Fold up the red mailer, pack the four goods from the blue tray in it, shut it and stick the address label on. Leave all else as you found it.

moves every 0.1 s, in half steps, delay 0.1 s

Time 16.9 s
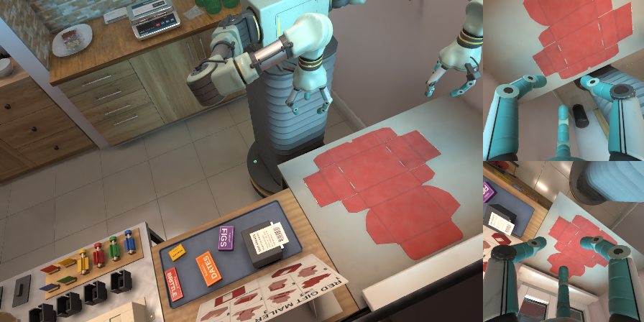C554 R523655403500600500591500541061t500461646i533519647m467519647e456616396 L622663412492600500409493458061t500539647i534481647m466481647e643616480

L485586506498490531500e520562511
L482592508497486534500e521564519
L479598511499482538500e521570524
R499498503 L475602513498478540500e522578525
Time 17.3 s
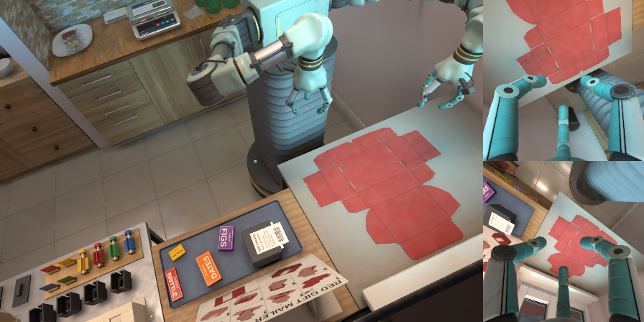C554 R523655403500600500591500541061t500461646i533519647m467519647e456615396 L620676412477597499414479454061t500539647i534481647m466481647e647624483

L474604516499472544500e523580532
L472604516498466546500e521582539
L472608521499458548500e521584548
L474604520500452550500e519584553
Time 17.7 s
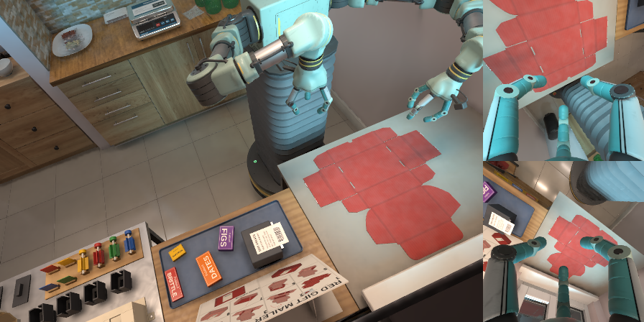C554 R524654403500600500591500541061t500461646i533519647m467519647e457615395 L616692414456590494427461443061t500539647i534481647m466481647e650636488

L474586509496450550500e515572550
L471552484485454546500e509562542
L466508447469462540500e502544521
L461462415453470533500e497528503
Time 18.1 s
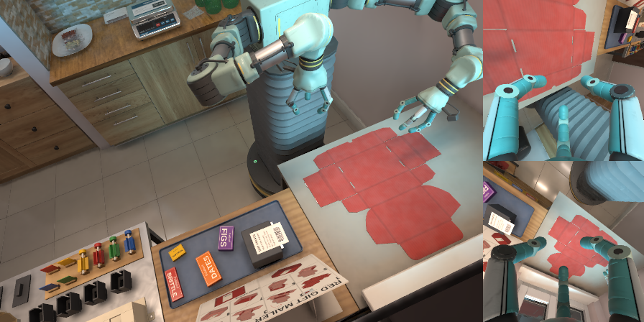C554 R524655403500600500591500541061t500461646i533519647m467519647e457616395 L611706415438575480456444430061t500539647i534481647m466481647e653647496

L462428392444472527500e493516490
L467406384441470524500e492508482
L480396384440466522500e492508482
L493392388442460521500e491508480
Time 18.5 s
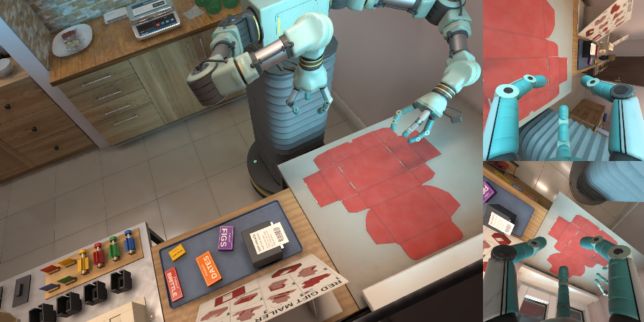C554 R524655403500600500591500541061t500461646i533519647m467519647e457615396 L605699400432555452477422442061t500539647i534481647m466481647e653650497

L508390394445454519500e491508480
L520394402451450517500e490508478
L535400411456446515500e490512482
L548412420464442513500e490514482
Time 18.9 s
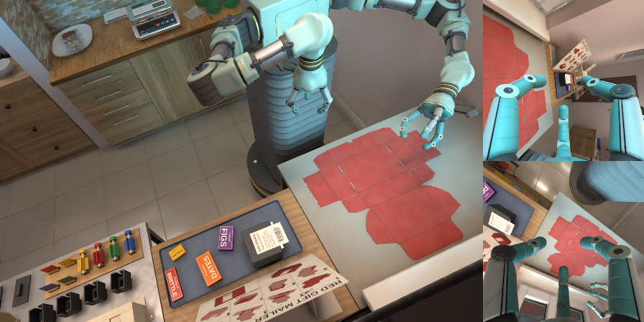C554 R524655403500600500591500541061t500461646i533519647m467519647e457615396 L606682382441530425498407464061t500539647i534481647m466481647e652651494

L559424431471440513500
L568436442479438511500e490512482
L575450452485438511500e489510481
L581466465492436508500e489510479
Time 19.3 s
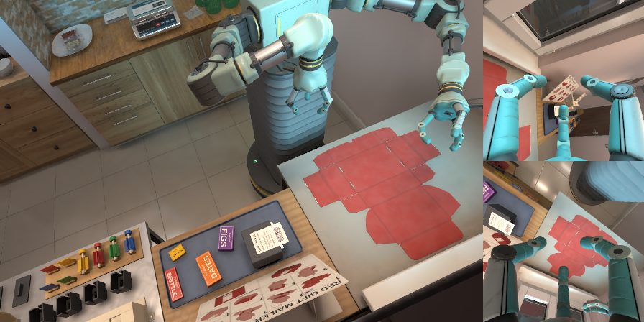C554 R524655403500600500591500541061t500461646i533519647m467519647e457616396 L615669369465512407513402482061t500539647i534481647m466481647e651652492

L584484477502436506500e489510479
L580500489508438503500e489510479
L576514500516442502500e489508479
L569526509522444501500e489506479
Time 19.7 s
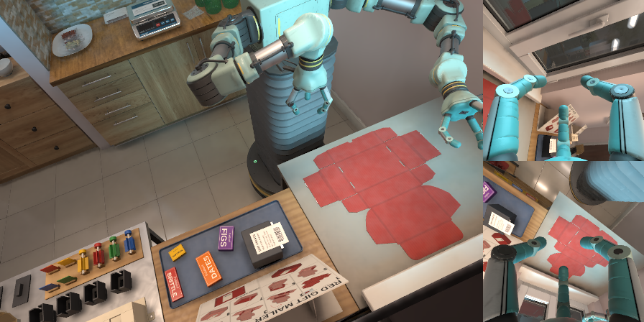C554 R524655403500600500591500541061t500461646i533519647m467519647e457615396 L628665364497510401521403490061t500539647i534481647m466481647e650653490

L563532519526448500500e489506479
L556540528531452497500e489506481
L548546536536456497500e489504479
L545554544538458501500e488510481
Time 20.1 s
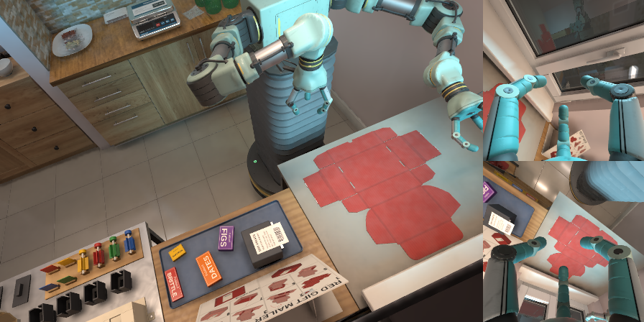C554 R524655403500600500591500541061t500461646i533519647m467519647e457616396 L640671366525522406525404484061t500539647i534481647m466481647e649654488

L546566550539458505500e488512481
L550580555541456513500e486518482
L553592562539454520500e486522482
L554604568538448527500e483528481
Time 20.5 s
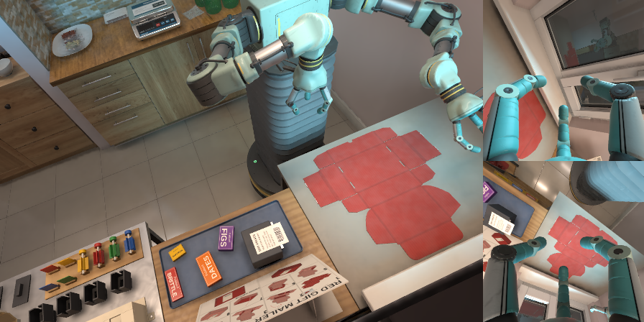C554 R524655403500600500591500541061t500461646i533519647m467519647e457615395 L648681373544540420532409472061t500539647i534481647m466481647e647655486

L555616576534442533500e482534484
L555624585531436537500e480540485
L549626592529434536500e479544487
L539620594528436534500e478544490
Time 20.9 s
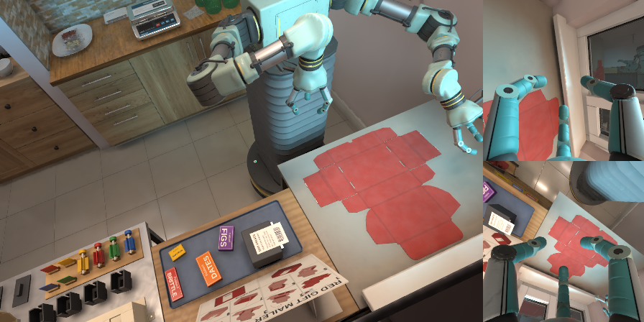C554 R524655403500600500591500541061t500461646i533519647m467519647e457616396 L657699384555562444555422468061t500539647i534481647m466481647e645660485

L529610592524440529500
L520596587522444525500
L513582579520450522500
L507568571519458518500
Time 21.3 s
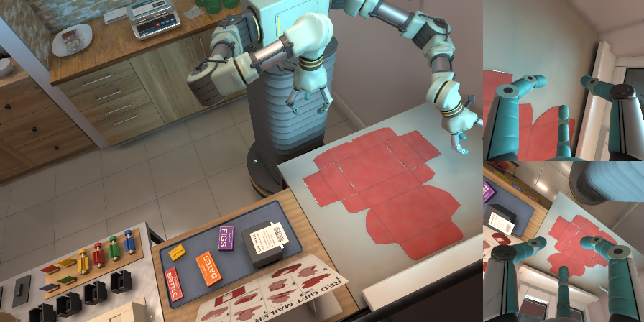C554 R524655403500600500591500541061t500461646i533519647m467519647e457615395 L663718399557577472575437480061t500539647i534481647m466481647e643666485

L503556562516466513500
L502542549513472510500
L500530539509480507500
L499518527506486504500
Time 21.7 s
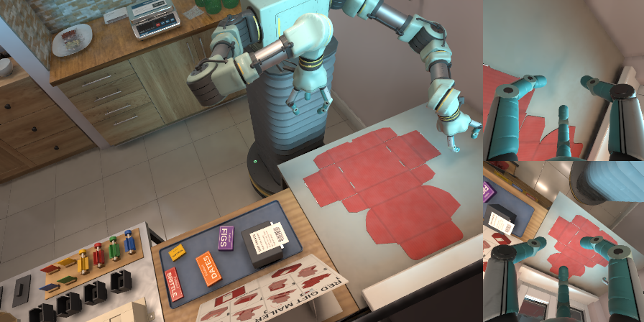C554 R524655403500600500591500541061t500461646i533519647m467519647e457615395 L664728409554584491583445491061t500539647i534481647m466481647e641670484

L498508516503492503500
hold
hold
hold
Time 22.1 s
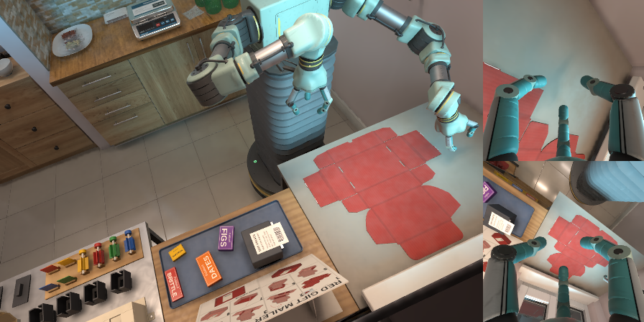C554 R524655403500600500591500541061t500461646i533519647m467519647e457615395 L664731413553585497585447495061t500539647i534481647m466481647e641671484

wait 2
R500500504502498499500
R502502506504498498500
R506506508505496496500
R508508509508494494500e499510498
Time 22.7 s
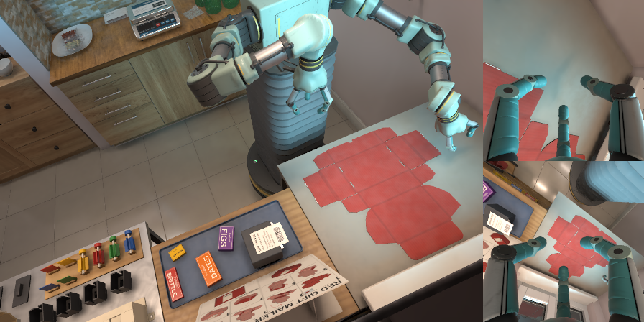C554 R524655403500600501591499542061t500461646i533519647m467519647e457616395 L664731413553585497585447495061t500539647i534481647m466481647e641671484

R511510515512490493500e497508499
R514514518516488491500e495512498
R518514521519488488500e497516497
R522518525520486485500e496524495
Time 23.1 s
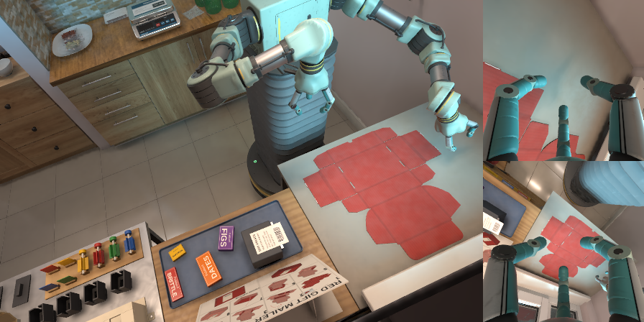C554 R526657405504600508589493546061t500461646i533519647m467519647e456617395 L664731413553585497585447495061t500539647i534481647m466481647e641671484

R525518528522486481500e496526495
R530518533525486478500e496530495
R533516536531488476500e494528496
R537514540534488472500e494532496
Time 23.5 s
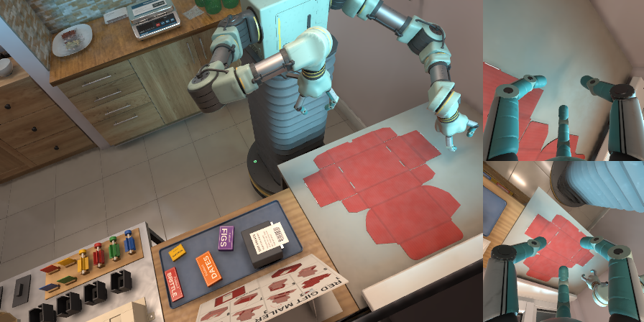C554 R531660409512597520584479551061t500461646i533519647m467519647e456621395 L664731413553585497585447495061t500539647i534481647m466481647e641671484

R543510543537490469500e494536496
R546504545539494465500e492536497
R550496546542498462500e490536498
R556488543545502459500e490542498
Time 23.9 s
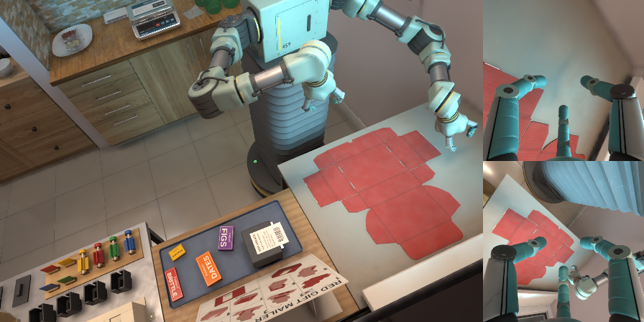C554 R538662416526588539576456548061t500461646i533519647m467519647e454625394 L664731413553585497585447495061t500539647i534481647m466481647e641671484

R560480537548508455500e488544498
R563472529552514453500e487546499 Le495502493
R565464520554520453500e487546501
R566458506556528454500e487548501
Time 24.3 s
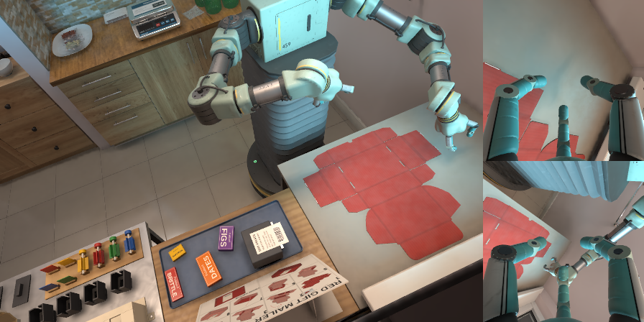C554 R548658422546567558564429531061t500461646i533519647m467519647e452631394 L664731413553585497585447495061t500539647i534481647m466481647e641671484

R567454488557534456500e484552503
R566452467558544457500e486552504
R565456443559550459500e483552505
R559462420558558464500e485554506
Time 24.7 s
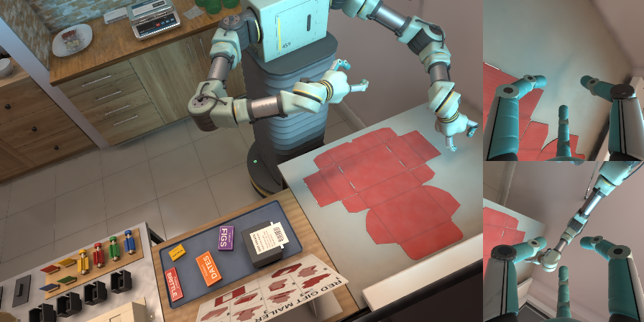C554 R559651420569535563547412497061t500461646i533519647m467519647e450638394 L664731413553585497585447495061t500539647i534481647m466481647e641671484

R552474394559566470500e482552508
R543492372559572476500e482554510
R530514354561578484500e479552511
R515542339560582492500e481554512
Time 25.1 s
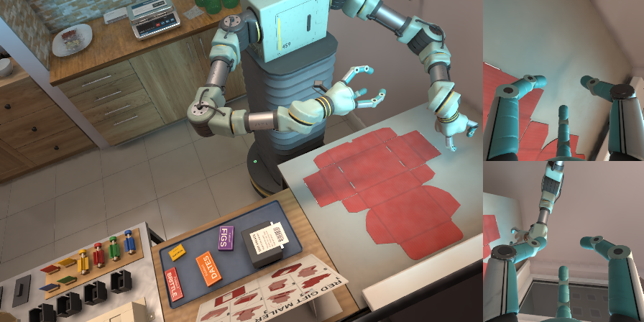C554 R568646404591505541525414456061t500461646i533519647m467519647e446645395 L664731413553585497585447495061t500539647i534481647m466481647e641671484

R498570331559584500500e478550514
R480600328557586510500
R465626334552586519500
R448648346545582528500
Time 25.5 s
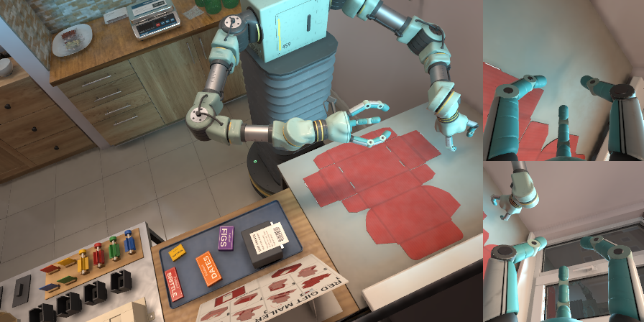C554 R569657376600499498498432426061t500461646i533519647m467519647e443653398 L664731413553585497585447495061t500539647i534481647m466481647e641671484

R436660364534578538500e493546514
R427666383521570548500e498542512
R425666408508558560500e507544510
R428660431494544570500e516538506
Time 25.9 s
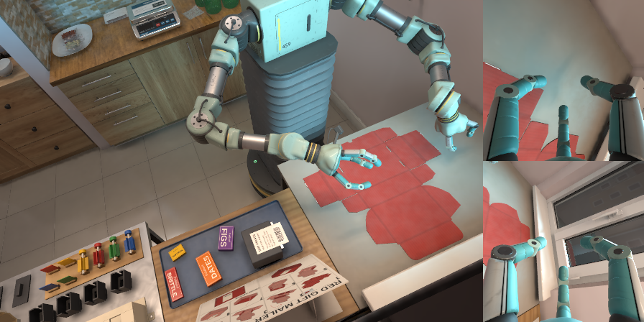C554 R559682353589521460478444420061t500461646i533519647m467519647e440660400 L664731413553585497585447495061t500539647i534481647m466481647e641671484

R435644452482528580500e526538504
R444624467472510586500e534536503
R457602482467494589500e539532500
R466582493466482587500e543528499
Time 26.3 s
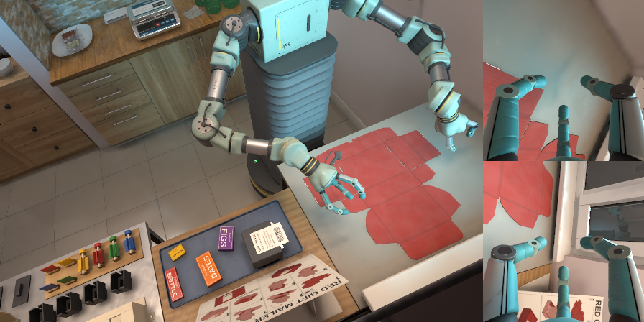C554 R549705344568549445493430429061t500461646i533519647m467519647e442666401 L664731413553585497585447495061t500539647i534481647m466481647e641671484

R475564498467474584500e545526498
R480552504470468581500e545524498
R485542506473462577500e547522497
R487536510477460573500e546524500
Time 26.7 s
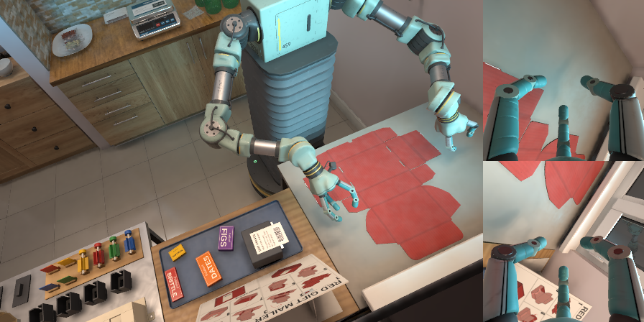C554 R544716344550565443535425444061t500461646i533519647m467519647e448670401 L664731413553585497585447495061t500539647i534481647m466481647e641671484

R490532513479458568500e544520501
R489528516482456564500e542520501
R490526517485456561500e539516500
R490522517488456558500e538518501
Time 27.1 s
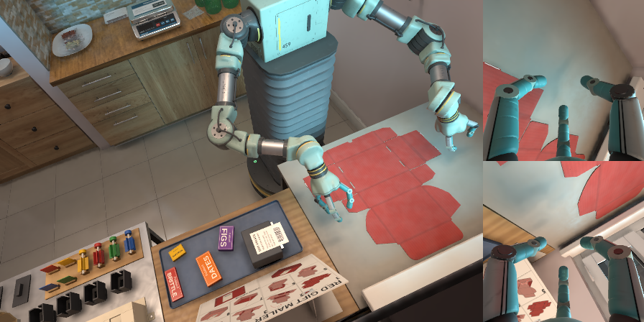C554 R542722345536575445571439464061t500461646i533519647m467519647e454673401 L664731413553585497585447495061t500539647i534481647m466481647e641671484

R491520519491456554500e538516501
R491518519494458551500e536516502
R493516518497460547500e534514503
R493514518497462543500e532512503
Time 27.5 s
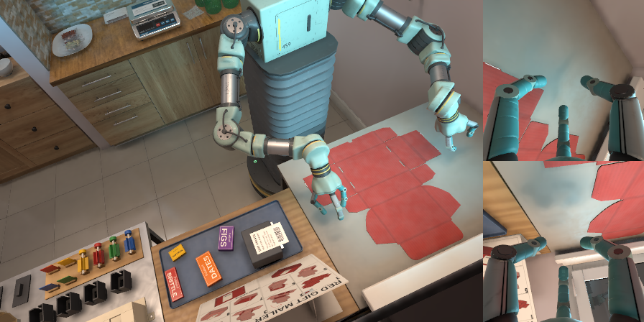C554 R541726348526582448591462486061t500461646i533519647m467519647e458676402 L664731413553585497585447495061t500539647i534481647m466481647e641671484

R495510518499464538500e528510503
R494508516499468533500e526510504
R493508514499470529500e523510503
R493508514500474526500e521510504
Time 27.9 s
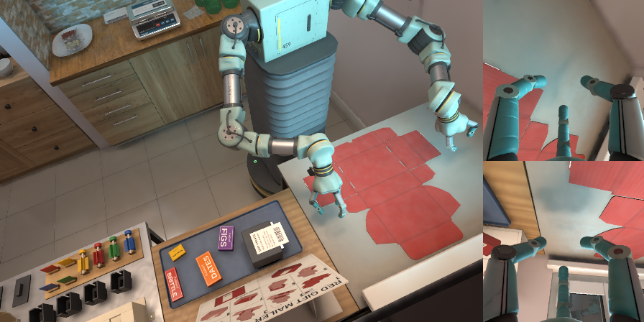C554 R540728350518586452598481504061t500461646i533519647m467519647e462678402 L664731413553585497585447495061t500539647i534481647m466481647e641671484

R494504511501478522500e519508503
R496504511501482517500e516506502
R498502510501486513500e513504501
R497500508500490509500e513504501
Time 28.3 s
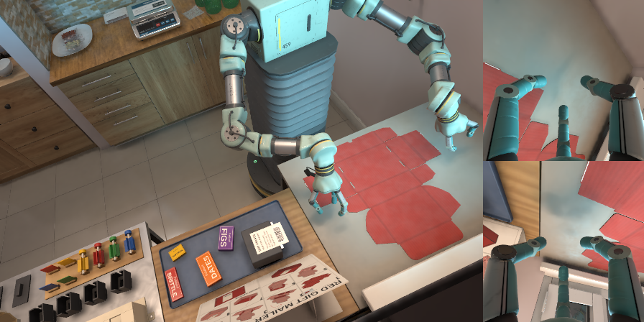C554 R539730352514588454598493516061t500461646i533519647m467519647e464679403 L664731413553585497585447495061t500539647i534481647m466481647e641671484

hold
hold
hold
hold
R499520503500500500500 L499520503
